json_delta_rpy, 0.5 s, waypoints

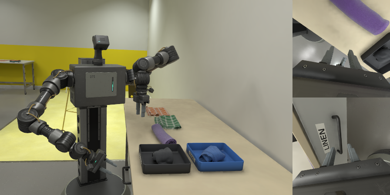R 563 -77 722, 21 81 -55, -5 -56 -83, 39. L 461 134 981, 0 0 -100, 100 8 0, 45. Base. Camera 1662 -484 1385, -86 47 -22, 47 88 5

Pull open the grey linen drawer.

{"right": {"position": {"x": 10.1, "y": 10.5, "z": -14.0}, "rotation": {"roll": 4.5, "pitch": 3.7, "yaw": -8.6}, "grip": 0.32}, "left": {"position": {"x": 0.4, "y": -0.3, "z": 0.6}, "rotation": {"roll": 0.4, "pitch": 0.4, "yaw": 0.0}}, "base": {"forward": -0.1, "left": 0.0, "turn_left": 0.0}}
